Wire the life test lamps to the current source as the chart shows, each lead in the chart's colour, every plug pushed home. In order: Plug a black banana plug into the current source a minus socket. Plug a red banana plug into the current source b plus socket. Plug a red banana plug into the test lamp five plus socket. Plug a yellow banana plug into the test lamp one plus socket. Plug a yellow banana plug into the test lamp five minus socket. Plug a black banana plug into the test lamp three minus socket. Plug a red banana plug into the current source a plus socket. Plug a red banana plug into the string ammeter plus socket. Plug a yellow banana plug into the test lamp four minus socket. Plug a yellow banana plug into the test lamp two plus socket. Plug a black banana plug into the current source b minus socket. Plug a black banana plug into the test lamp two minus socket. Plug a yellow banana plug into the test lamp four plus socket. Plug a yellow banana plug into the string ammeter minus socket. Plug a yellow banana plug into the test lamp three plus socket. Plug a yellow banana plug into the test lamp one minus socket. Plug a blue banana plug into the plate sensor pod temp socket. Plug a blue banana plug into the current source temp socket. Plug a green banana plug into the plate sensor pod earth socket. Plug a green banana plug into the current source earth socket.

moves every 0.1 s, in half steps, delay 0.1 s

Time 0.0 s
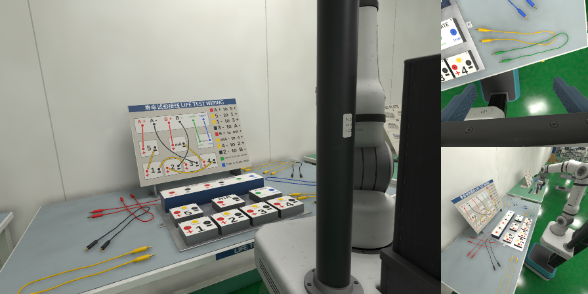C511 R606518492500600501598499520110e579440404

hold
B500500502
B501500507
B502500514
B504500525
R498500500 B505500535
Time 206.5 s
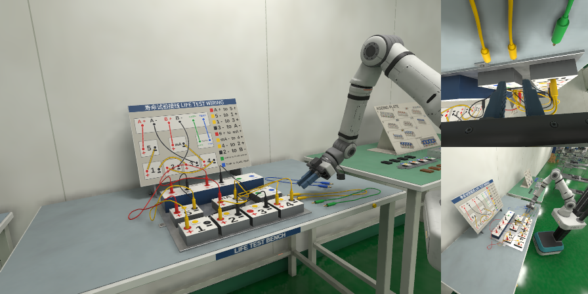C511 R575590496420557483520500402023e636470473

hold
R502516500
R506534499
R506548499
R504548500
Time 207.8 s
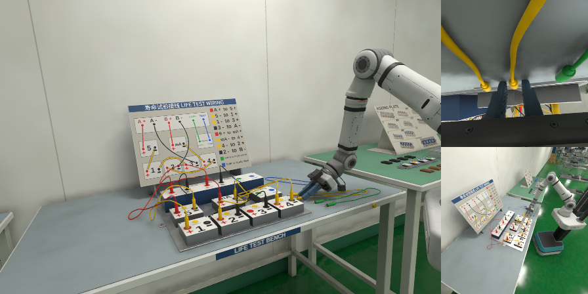C511 R576602496420557483520500402016e633479480

hold
hold
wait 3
R500472500
R500440500
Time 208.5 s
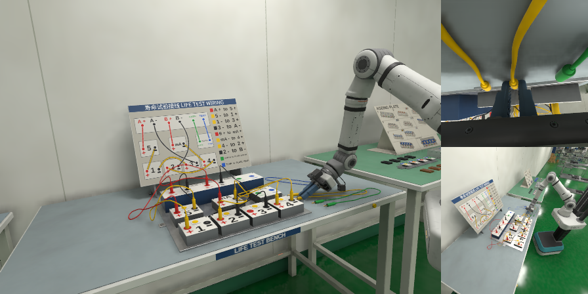C511 R576602496420557483520500402010e634478480

R500410500
R500396498
R500382498
R497376494500496498500
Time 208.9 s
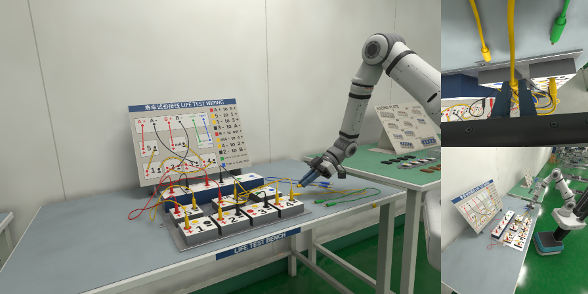C511 R576583496420557484520500402010e639463467

R488382485502484486500
R477400476507472473500
R468428465510464465500
R463454458514460462500
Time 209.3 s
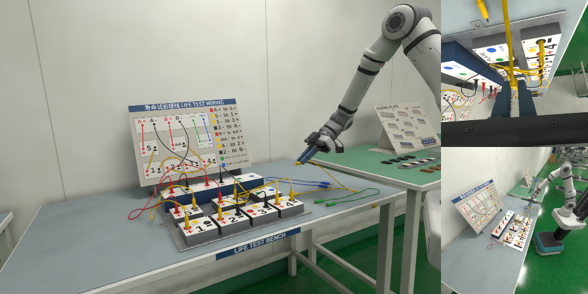C511 R574563494427565478529500404010e641453453

R459472456518460462500
R455482457522458463500
R452488455524458465500
R451492455524460467500
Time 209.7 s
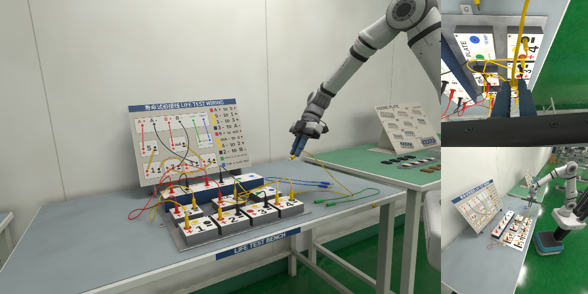C511 R565555485454584471555500416010e636449443

R449496456527460469500
R449498458531460470500
R447500458533460474500
R445498458535460476500
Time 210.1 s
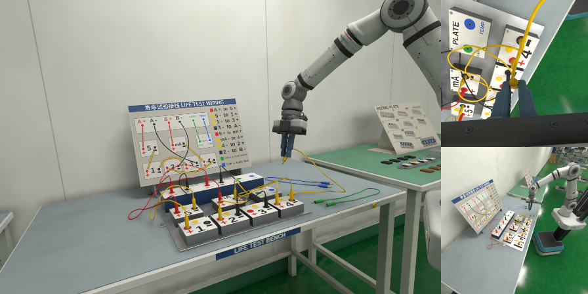C511 R555554476482596479576500435010e627450436

R445500460536460478500
R443502460538458479500
R443504462538458483500
R441506463539460487500
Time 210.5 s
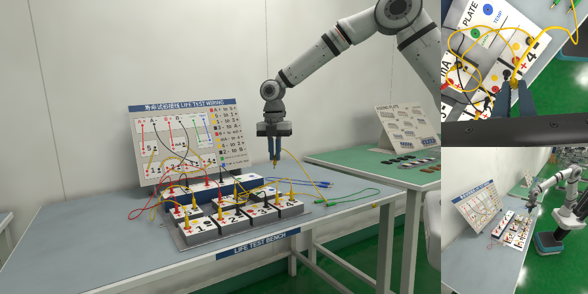C511 R542554467502600506593500463010e615453427

R442508467541460491500
R442512469541460493500
R444516470542460495500
R448526472542460497500
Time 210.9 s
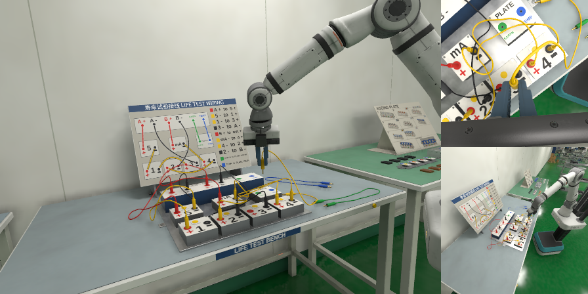C511 R530556459503594534600500490010e607457418

R455550477538462500500
R466574482532468502500
R481590490519482504500
R494592497
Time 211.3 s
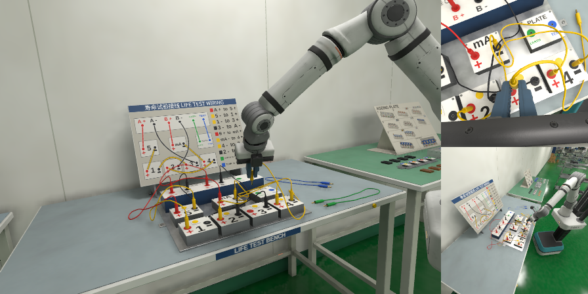C511 R522565455494583555599499512010e600461414

R500576502500498500500
R502558502
R502532500500500500500
hold
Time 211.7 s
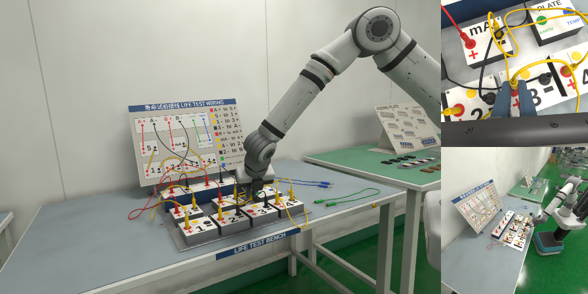C511 R521582455491582557599500516010e592468414

hold
hold
hold
R496508496504500500500
R491514493506500501500
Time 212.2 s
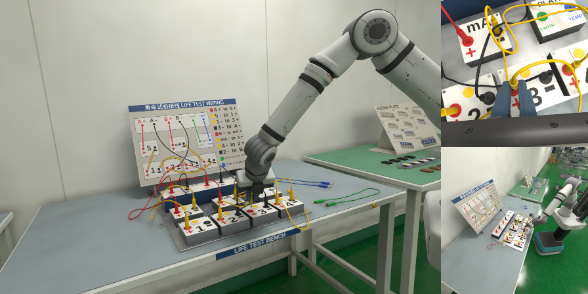C511 R521583455491582557599500515010e592468414

R491518495
R498514498
R502514502
R500512500
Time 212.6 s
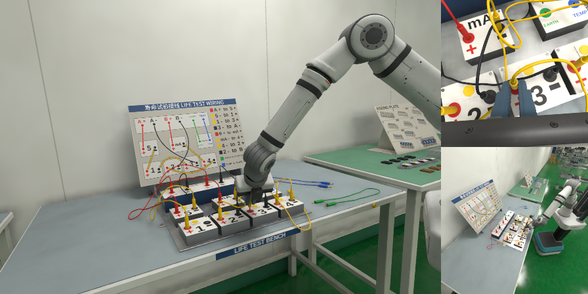C511 R520587454491580559599500516010e589471413

R500508500
hold
hold
R500512502
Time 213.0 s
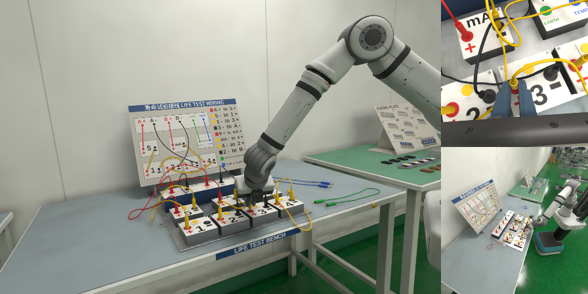C511 R520587454491580559599500515010e589472413

R500520502
R500526502
R500524504
R498524504
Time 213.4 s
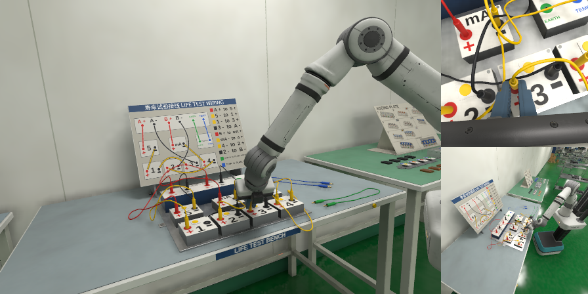C511 R520589454490580560599500515010e588473413

hold
R500508502
R500500500
R500498500
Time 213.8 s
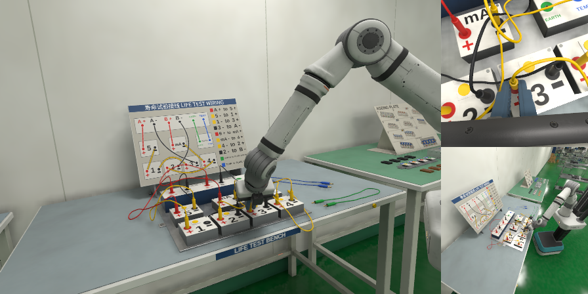C511 R520590454490580560599500515010e587473413

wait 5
R500496500
hold
hold
R500496500502500500513
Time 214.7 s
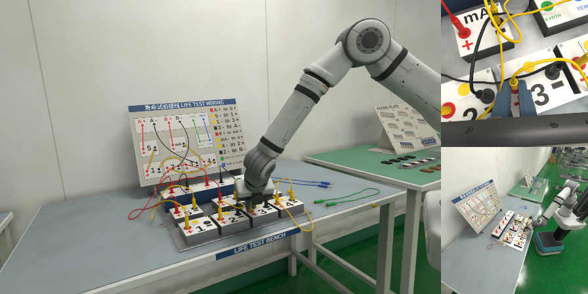C511 R520590454491580559599500515010e588473413

hold
hold
hold
R501488492
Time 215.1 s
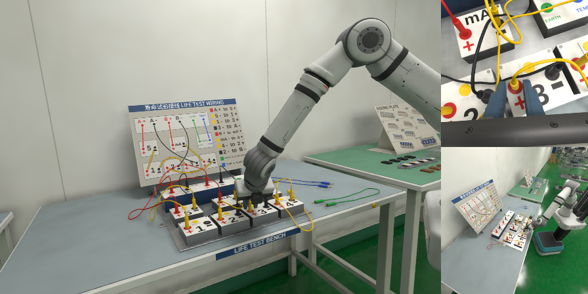C511 R520589454491580559599500515023e588473413

R504464481
R506436467
R507416455
R509416459494488499500
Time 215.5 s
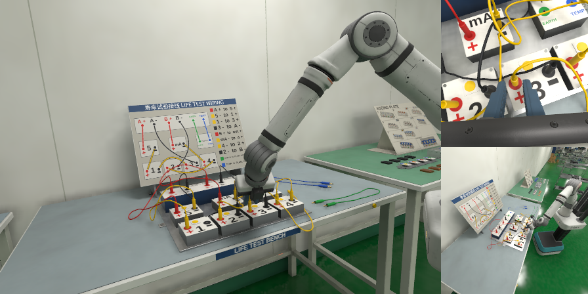C511 R521581449491580560599500516023e593466409

R513432476483468496500
R518456498477454493500
R519474510475450489500
R520486516475450489500
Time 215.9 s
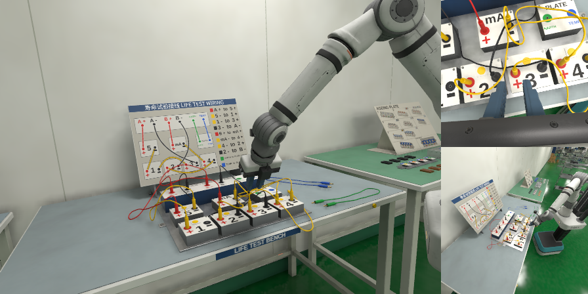C511 R523569445483585550594500534023e604458410

R522490520477452489500
R525492523478452486500
R525496523480450482500
R525496527482448482500
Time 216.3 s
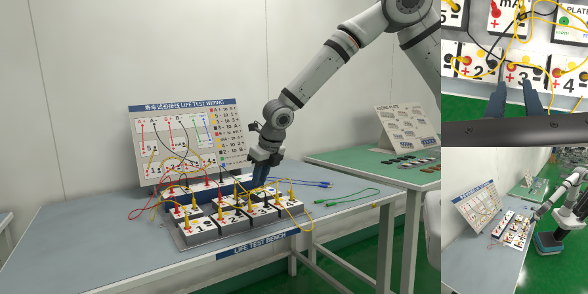C511 R528566449477593528578500563023e612453417

R530498531484448480500
R534496532483448478500
R534498534485448476500
R537498538489448475500
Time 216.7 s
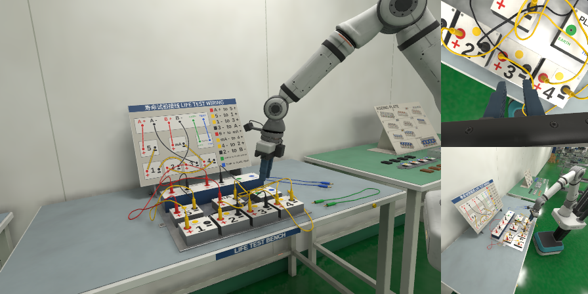C511 R534566456485599508547500588023e614453425

R537498540491446475500
R537498540493446475500
R537500544497448474500
R538498546499448474500
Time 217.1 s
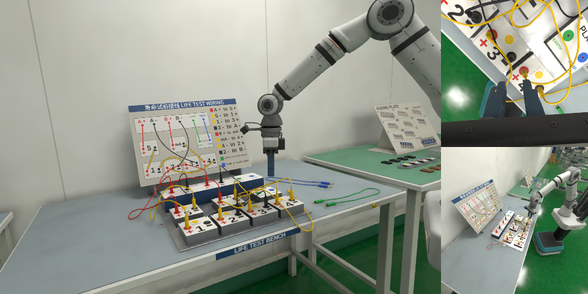C511 R542565464502600500511500599023e611457431

R540498546501448472500
R538498548503448473500
R538500550507448473500
R538500552509448475500
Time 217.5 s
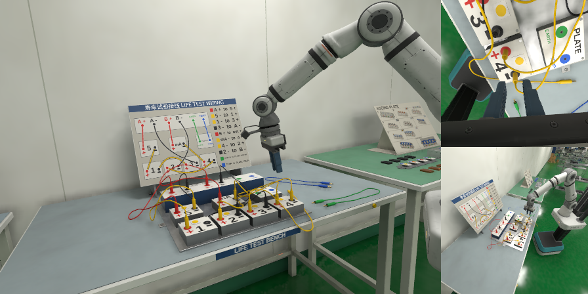C511 R550565474520598505475500597023e608460434

R536500550511448475500
R534500550513448476500
R534500552516448478500
R532500553518448480500
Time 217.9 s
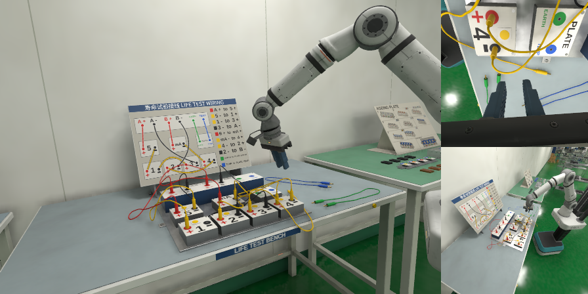C511 R556565483531593519445500584023e608460435

R530502553520448482500
R528502551520448484500
R526502551522450485500
R524504550525450487500
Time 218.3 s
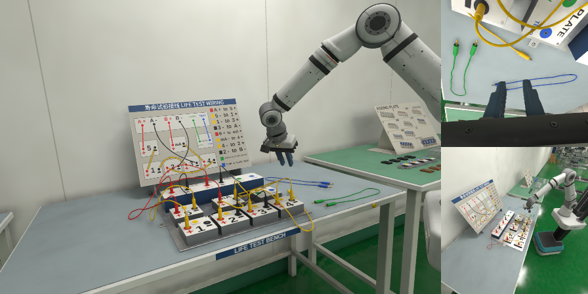C511 R562566494531585542419500559023e609459434

R522506548525448489500
R519510546525448491500
R519510544528448495500
R515518541528448497500
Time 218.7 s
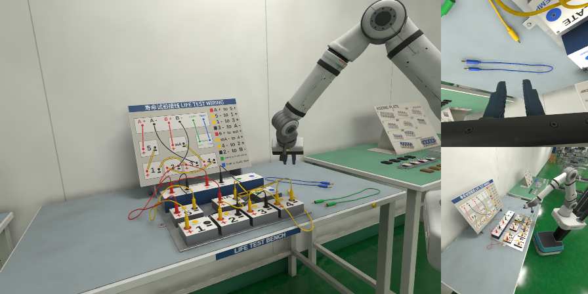C511 R567567505516572568402500522023e613456434

R512526535526448499500
R507546527522456499500
R504572516514468502500
R499584508508482501500
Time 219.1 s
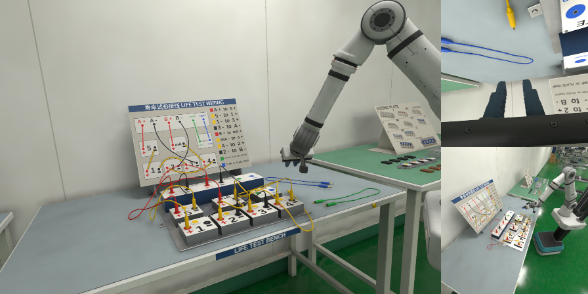C511 R569573511494561579400501492023e613458438

R498580502504492502500
R498556502
R500528500
hold
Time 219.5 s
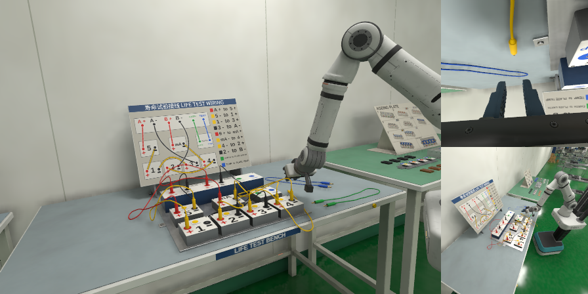C511 R569589513487557581401500484023e604468446

hold
R500514498
R498530498502500500500
R498542498
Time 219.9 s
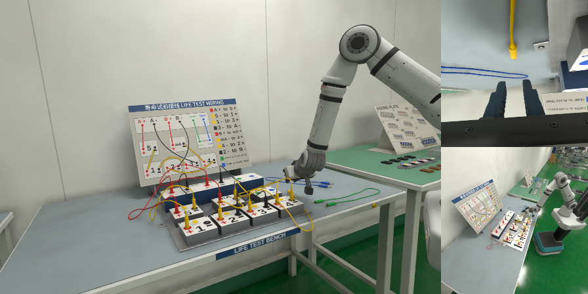C511 R569591512487557581401500484023e602471447

R498540500502500500500
R500532500502500500500
R500524500
R506512499
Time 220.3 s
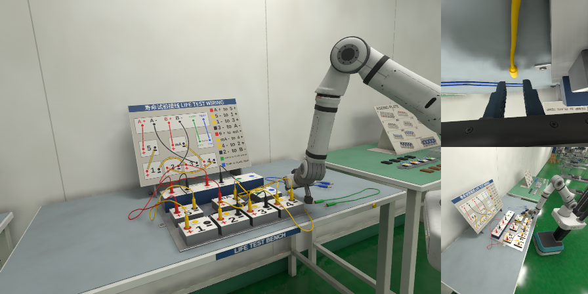C511 R569598512487556582401501484023e598476450

R512504503
R519498504
R516500502
R510500501
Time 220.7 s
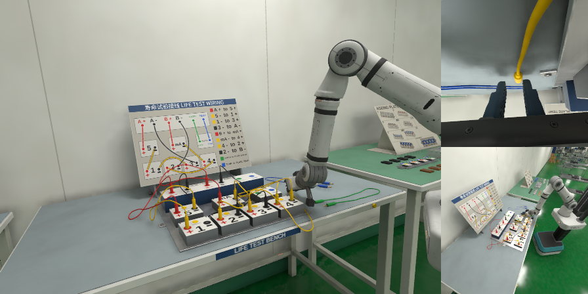C511 R571599513487556582401501484023e599476451

R506502499
R502508500
R502516500
R502516500
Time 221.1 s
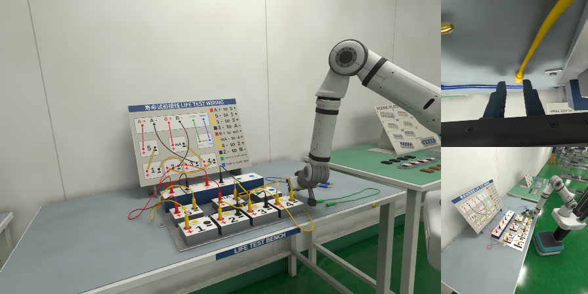C511 R572599513487556582401500484024e599477451

R502510502500500500477
R500500500500500500500
hold
hold
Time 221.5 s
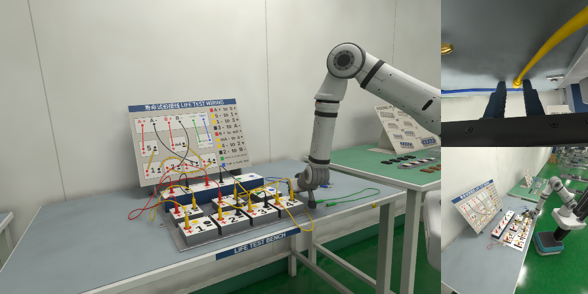C511 R572602513487556582401500484023e598478452

hold
hold
hold
hold
R500472500
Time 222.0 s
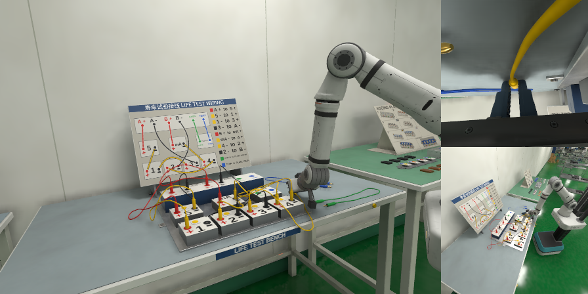C511 R572602513487556582401500484011e598478452

R500440500
R500408500
R500392500
R498380498498506500500
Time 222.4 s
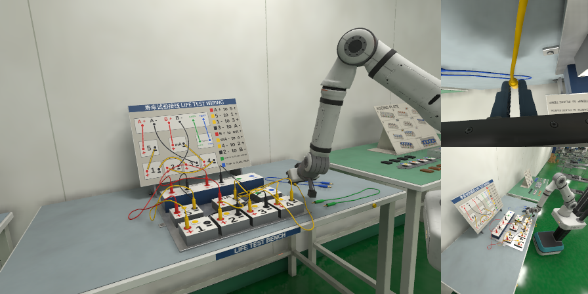C511 R572589513487556582401500484011e604470448

R497378494494512499500
R490394485488522499500
R481418476482532498500
R470442465476542501500
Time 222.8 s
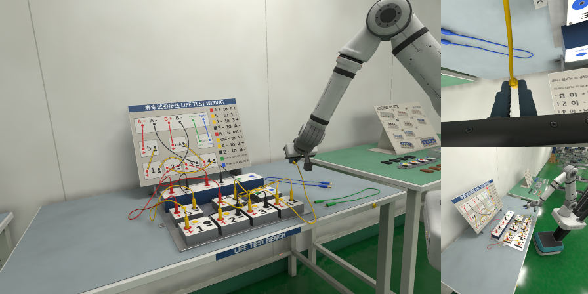C511 R571566511496561579400500495011e617455436

R463458456470548501500
R456472449468552506500
R451480445469552508500
R449486444471552509500
